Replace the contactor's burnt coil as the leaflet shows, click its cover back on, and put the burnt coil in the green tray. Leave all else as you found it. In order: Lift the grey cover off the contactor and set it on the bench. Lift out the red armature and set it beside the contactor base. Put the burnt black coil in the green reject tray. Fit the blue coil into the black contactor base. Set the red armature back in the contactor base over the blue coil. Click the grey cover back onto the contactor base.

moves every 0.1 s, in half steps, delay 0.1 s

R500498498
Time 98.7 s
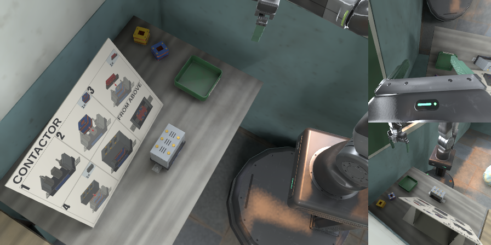C568 R557687398500600500474500403110e606598327

R495498493500504498500
R490496481500512496500
R480494468497520494500
R471496457497528490500
R464498450495532489500
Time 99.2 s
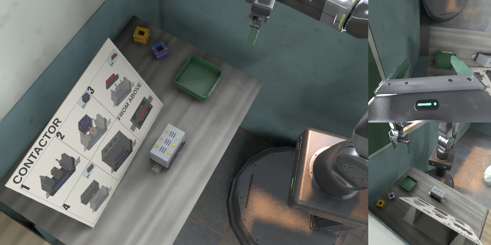C568 R552687392505600498461500408110e604598326

R461500444495534489500
R461502444493536489500
R461502444491536489475
R461504444491536489500
R461504442491536491500
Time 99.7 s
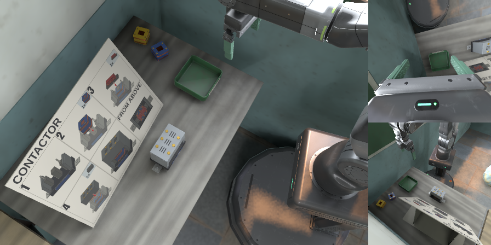C568 R542687378513598488433500425110e598599325

R461504442489536491500
R461504444489536491500
R459508445489536493500
R459508443489536495500
R459508443487534496500
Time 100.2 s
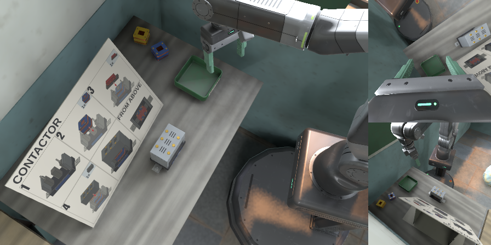C568 R532689365515596476414500449085e592601325

R461508442485534496500
R459510445485536496500
R459510445487536496500
R459512445488536498500
R459514445486536500500
